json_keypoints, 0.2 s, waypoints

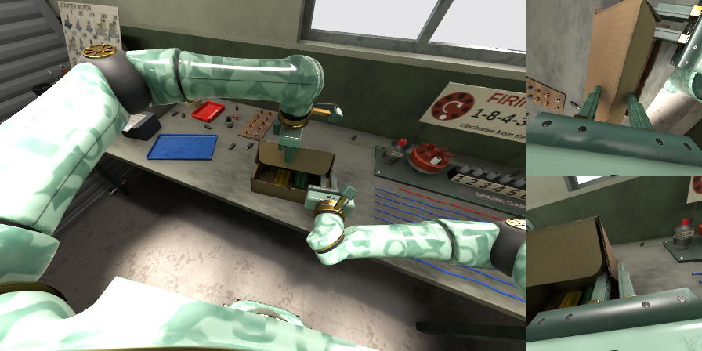R 511 -100 106, 99 -3 -11, -2 -100 3, 13. L 522 20 166, 20 -2 -98, -98 4 -20, 44. Base. Camera 155 16 510, 61 13 -78, 22 -98 0
{"right": {"points": [391.8, -96.4, 119.6, 511.4, -82.9, 105.8, 510.6, -116.2, 106.6]}, "left": {"points": [498.3, 22.4, 283.4, 490.7, 21.2, 159.5, 553.2, 18.6, 172.1]}, "base": [0.0, 0.0, 0.000]}

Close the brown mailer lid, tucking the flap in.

{"right": {"points": [383.7, -94.2, 117.2, 503.6, -81.6, 105.3, 502.5, -115.0, 105.7]}, "left": {"points": [499.1, 22.8, 282.2, 491.6, 21.7, 158.4, 552.9, 19.3, 170.5]}}
